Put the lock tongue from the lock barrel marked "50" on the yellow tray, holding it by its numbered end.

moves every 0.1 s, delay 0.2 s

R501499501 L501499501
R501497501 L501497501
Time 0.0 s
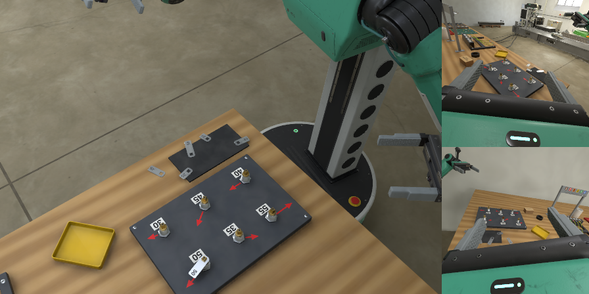C551 R439635460543508410418461457110e459684571 L571651362401507508509505599110e657710419

R501490501e500491499 L501490501e500491499
R501481501e500482499 L501481501e500482499
R501474501e499476499 L501474501e500476498
R501474501e499476499 L501473501e501476497
R501474501e499476499 L500474501e501476497
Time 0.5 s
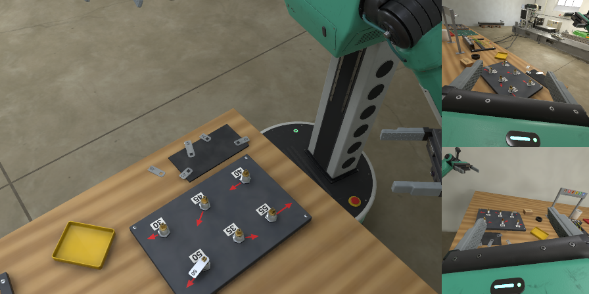C551 R439630460543508410418461457110e459680570 L571646362401507508509505599110e657706419

R501477501e500478499 L500477501e500478499
R501481501e501480500 L501481501e499480502
R501488501e502486501 L501488501e498485505
hold
hold
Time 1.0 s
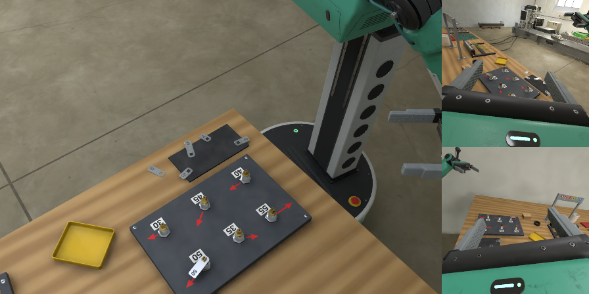C551 R439618460543508410418461457110e459668570 L571634362401507508509505599110e657694418

R500499501
hold
hold
L493503500501498498500
L482508497502495496497
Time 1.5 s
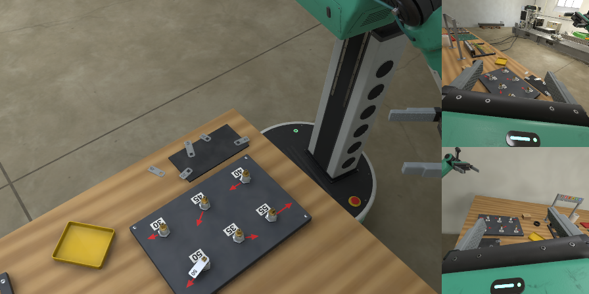C551 R439618460543508410418461457110e459667571 L571634362401507508509505599110e657692419

L469515494503491493500
L461520491504488491491
L455523490505486490500
L454524490505486490491e500489473
L462520491505488491500e496491472
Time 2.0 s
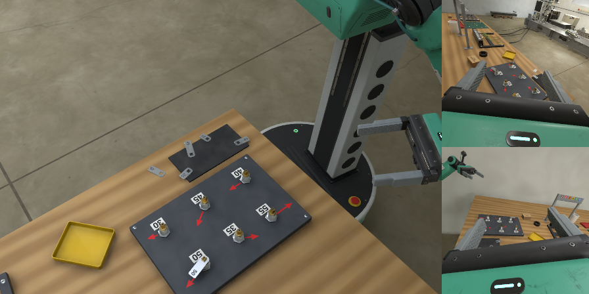C551 R439618460543508410418461457110e459667571 L556641358402518495495500600098e659690417

L470515493504490493500
L475513494503491494500e481505480
L475514494502492493491e448531491
L474514494503492493500e417549504
L472513494503492494500e410545509
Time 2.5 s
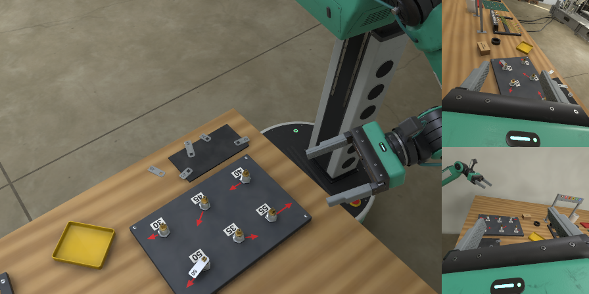C551 R439618460543508410418461457110e459667571 L538651353408532478475494597081e655688405

L473513495503493494491e420531510
L469517493504491492500e419522511
L462523490505488490492e414516515
L455526489505486489500e415509518
L455527488505486489491e423502520
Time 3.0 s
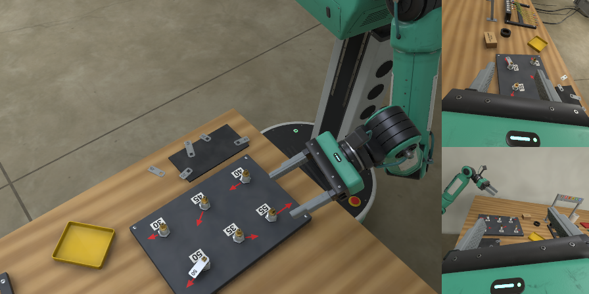C551 R439617460543508410418461457110e459667571 L523660349417545467459492591063e613707409

L457528488505486489500e431497521
L458530487505486489500e436492523
L460532486505486489500e439488525
L462533486505486489500e442485526
L467533487505487490500e448483525
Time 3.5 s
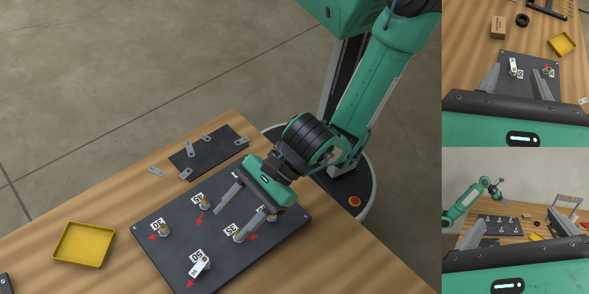C551 R439618460543508410418461457110e459667571 L499676342438564454436494577054e574708420

L474531487504488491497e456482522
L484525490502491493500e469485517
L492519493501494496500e480490511
L499512495501497498500e490495506
hold
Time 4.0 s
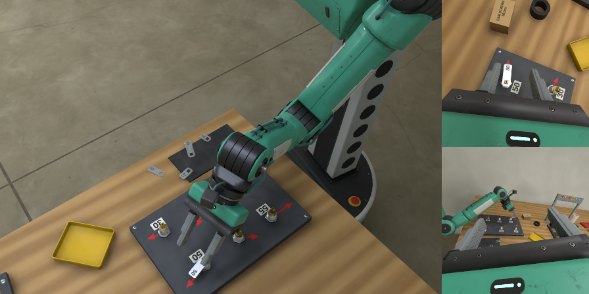C551 R439618460543508410418461457110e459667571 L484691336459576449422500563051e549699432

hold
hold
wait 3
L502499499
hold
L502498500
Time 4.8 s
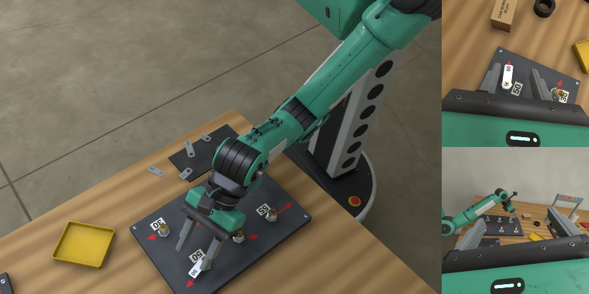C551 R439618460543508410418461457110e459667571 L484694335460576449421500561051e546698434

hold
L501499500
L501501499500499500495
L502505496
L502509494500499500493
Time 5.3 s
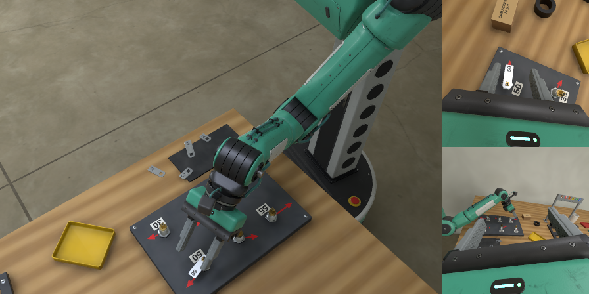C551 R439618460543508410418461457110e459667571 L484693335460576449421500561051e546698433

L501513492500499500500
L501514492500499500493
L501513493500499500500
L500511495500499500495
L500507497e497498501
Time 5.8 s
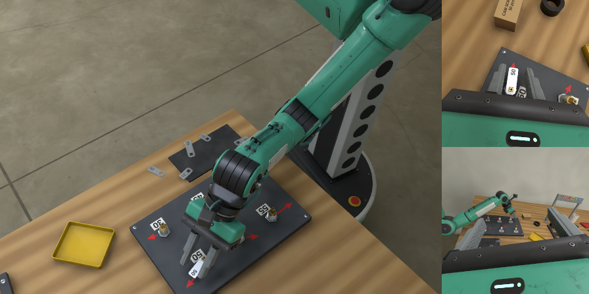C551 R439618460543508410418461457110e459667571 L484699331462576448420500560034e547699433

L500503499
hold
L501500500
L501500500500500500471
hold
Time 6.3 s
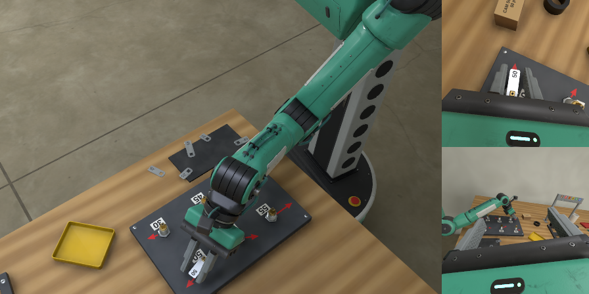C551 R439618460543508410418461457110e459667571 L484702330462577448419500559029e547698433

L501499500
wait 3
L501496500498500502500
L501493500496500503500
L501490500496500503500
L501489500
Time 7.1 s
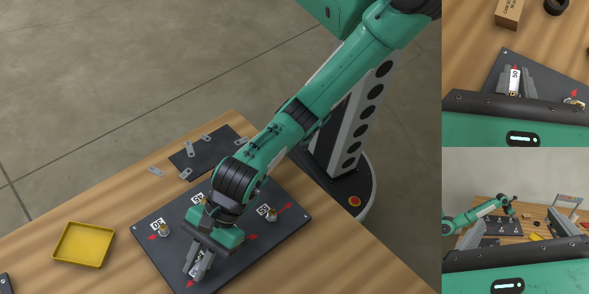C551 R439618460543508410418461457110e459667571 L484702330461575446419500559017e547699434

L499485501
L494481503500501500500
L478480508499506501500
L463481513498511503500e489492493
L453486517498514504500e490493493
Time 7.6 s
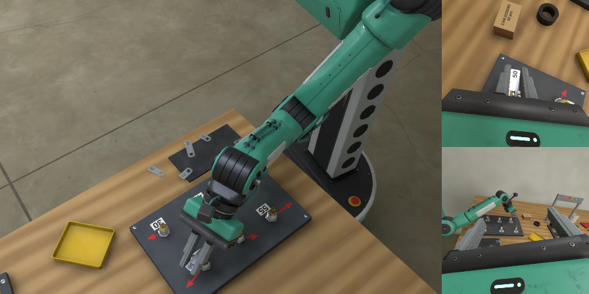C551 R439618460543508410418461457110e459667571 L482694331459573445420500560017e545698434

L449491518497516504500e490492494
L447495518497516505500e489491495
L448498518497515505500e489491494
L448501519498515504500e489491492
L448504519498516504500
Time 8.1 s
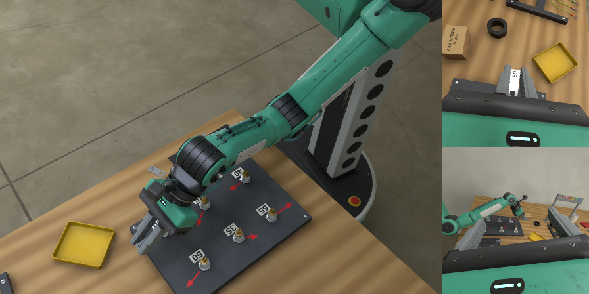C551 R439618460543508410418461457110e459667571 L455689339441567455439499579017e540693432

L448509518497516505500
L452513516497515505500
L460517513498513504500
L470519509499511503500
R502499500 L482518504499507502500
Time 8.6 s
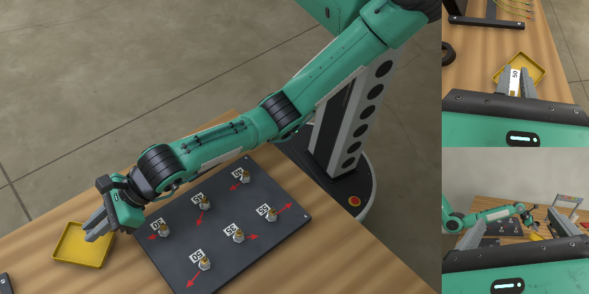C551 R439618460543508410418461457110e459667571 L428694349426561470462500593017e534688427

L492514501
L499507501500501501500
L501502500
hold
hold
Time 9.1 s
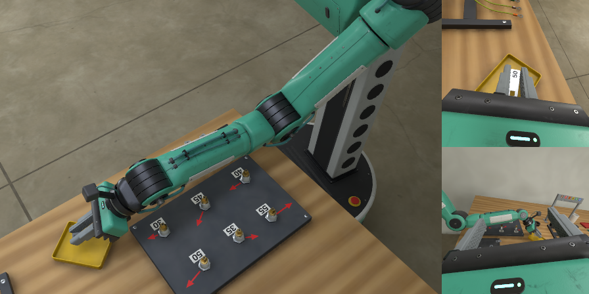C551 R439618460543508410418461457110e459667571 L421701350423559476470500595017e533686424

L500503499
L498507498
L497510497
L497512497
L499512498
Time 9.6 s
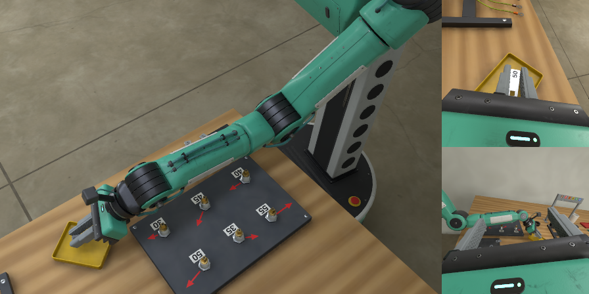C551 R439618460543508410418461457110e459667571 L420704350423559476470500596017e533686424

L500509499
L501506499e502499494
L501503499
L501501500
hold
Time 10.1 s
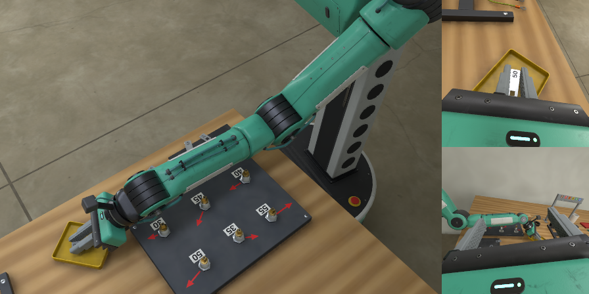C551 R439618460543508410418461457110e459667571 L419709349423559476470500595017e533686422

L501499501
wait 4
L501498501
hold
hold
hold
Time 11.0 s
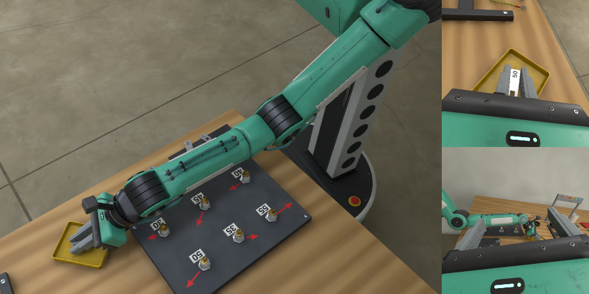C551 R439618460543508410418461457110e459667571 L419709349423559476470500595017e533686422

L501499500499500500515
hold
hold
hold
L502496500
L502490500
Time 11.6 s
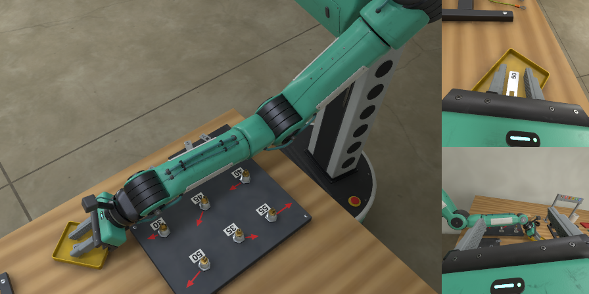C551 R439618460543508410418461457110e459667571 L418709349423558476470501595032e533686422

L505480501501500500512
L509469502501500499500
L514463504500500498540
L519460505500500497500
L523464506501500497540e500501502
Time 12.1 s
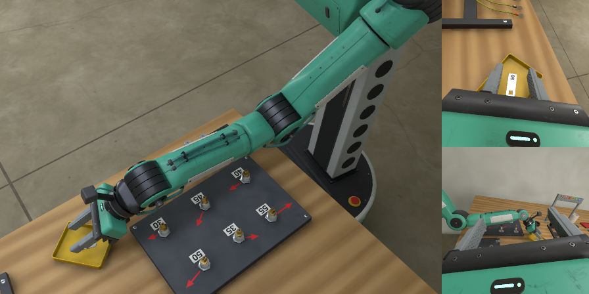C551 R439618460543508410418461457110e459667571 L421700350423559476470500595054e533686423

L524467507501500497526e501501501
L521475506501500497500e501501501
L515483505
L509491503
L504496501
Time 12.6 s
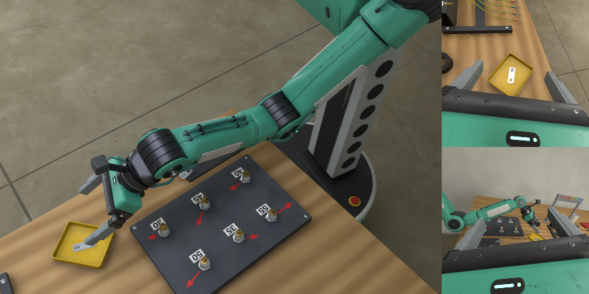C551 R439618460543508410418461457110e459667571 L432683353426563476470501595110e533687426

hold
hold
hold
hold
hold
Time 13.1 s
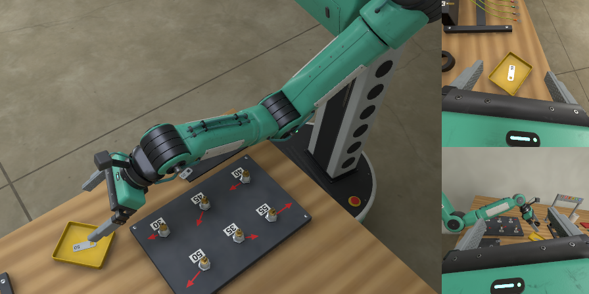C551 R439618460543508410418461457110e459667571 L433682354427564477470501595110e533687426

hold
hold
hold
hold
hold
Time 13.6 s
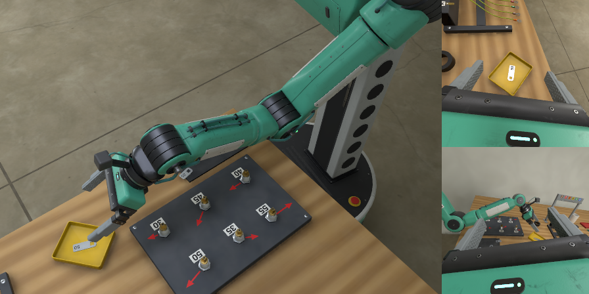C551 R439618460543508410418461457110e459667571 L433682354427564477470501595110e533687426

done
